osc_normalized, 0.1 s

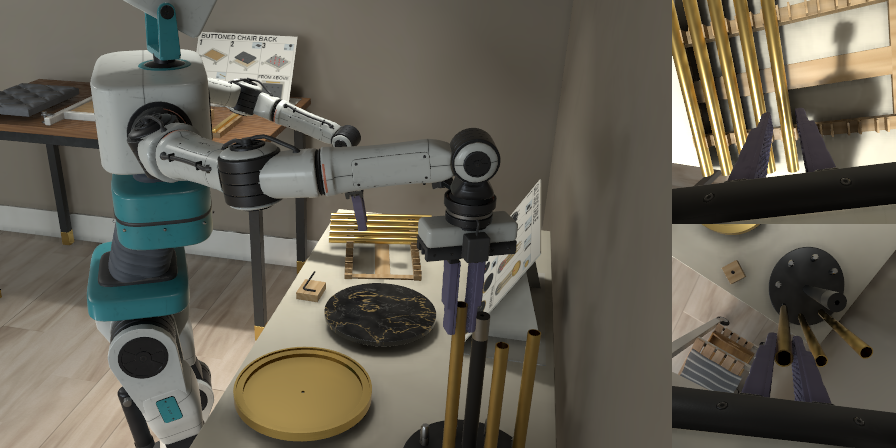R 452 -625 349, 0 0 -100, 100 -4 0, 19. L 565 304 82, 21 9 -97, -28 -95 -15, 30. Base. Camera 62 -1467 930, 21 88 -42, 97 -23 0

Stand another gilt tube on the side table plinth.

[0.000, 0.003, -0.015, 0.000, 0.000, 0.000, 1.00, 0.000, 0.003, -0.032, 0.000, 0.000, 0.000, 0.53, 0.000, 0.000, 0.000]
